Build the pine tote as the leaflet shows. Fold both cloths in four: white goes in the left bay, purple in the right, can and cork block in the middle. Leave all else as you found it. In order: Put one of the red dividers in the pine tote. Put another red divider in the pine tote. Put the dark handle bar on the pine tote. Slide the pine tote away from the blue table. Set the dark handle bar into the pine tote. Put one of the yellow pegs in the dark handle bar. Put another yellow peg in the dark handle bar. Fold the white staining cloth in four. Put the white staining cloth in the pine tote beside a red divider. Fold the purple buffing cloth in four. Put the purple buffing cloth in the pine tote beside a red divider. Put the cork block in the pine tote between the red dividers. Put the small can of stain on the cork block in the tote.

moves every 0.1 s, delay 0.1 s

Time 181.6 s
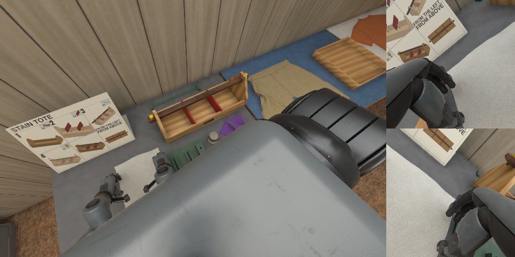C565 R460699293500600500457500590046t517515623i526578625m506578624r487540567e554619265 L412699270500600500543500410046t517485624i526422625m506422624r487460567e406596179 E464564

R499517495 L505519497
R499512498501501499500 L502513499500502501500
R500510500 L500510500
R500509500 L501510500
R501506500 L500506500
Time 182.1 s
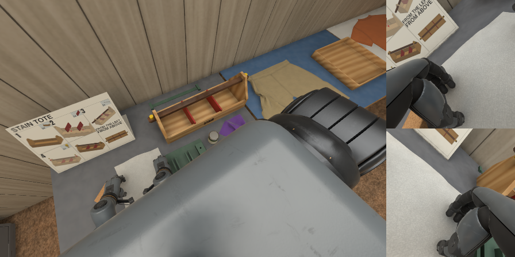C565 R459706292502600502459499591047t516514623i526578625m506578624r487540567e549619265 L414708269497600500538501408046t516485624i526422625m506422624r487460567e411601180 E464564

Rt501501500 L500504499t501499500
hold
Rt502501501 Lt502499500
Rt501503501i500498500m500498500 Lt502497500i500503500m500503500
R502506499t501505500i500495500m500495500 L500504498t501495500i500505500m500505500
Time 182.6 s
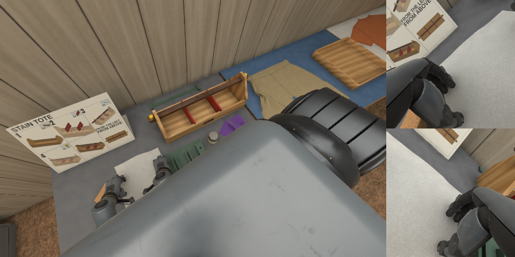C565 R459706292502600502459499591047t516515623i526578624m506578624r487540567e549619265 L413708269497600500538501407047t516485623i526422625m506422624r487460567e410601181 E464564

R503506498500500500500t501505500 L500504497
R503506497t501505500i500495500m500495500 L501504497t501495500i500505500m500505500
R503506497t502505500i500495500m500495500 L501504497t501495500i500505500m500505500
R503506497i500496500m500495500 L501504496i500505500m500505500
R504506497t502504500i500495500m500495500 L501504496t502496500i500505500m500505500
